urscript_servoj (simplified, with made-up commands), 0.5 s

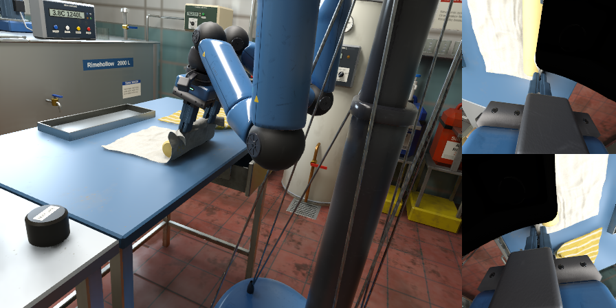R joints -43 -11 135 -10 -112 -51, 320 -42 952, 25 1 -97, 97 -1 25, 8. L joints -36 -14 138 -8 -112 -60, 323 79 953, 25 -1 -97, -97 2 -25, 3. Torso joints 720. Base. Camera -91 743 1194, 36 -86 -37, -90 -42 10
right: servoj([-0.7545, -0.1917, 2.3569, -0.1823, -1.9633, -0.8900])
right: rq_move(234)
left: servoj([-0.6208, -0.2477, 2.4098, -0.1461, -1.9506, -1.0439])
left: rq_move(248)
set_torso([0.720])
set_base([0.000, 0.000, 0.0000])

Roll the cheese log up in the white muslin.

right: servoj([-0.5708, -0.0402, 2.1730, -0.0815, -1.9688, -1.0216])
right: rq_move(240)
left: servoj([-0.4657, -0.0778, 2.2163, -0.0661, -1.9680, -1.1591])
left: rq_move(242)
set_base([0.000, 0.000, 0.0001])
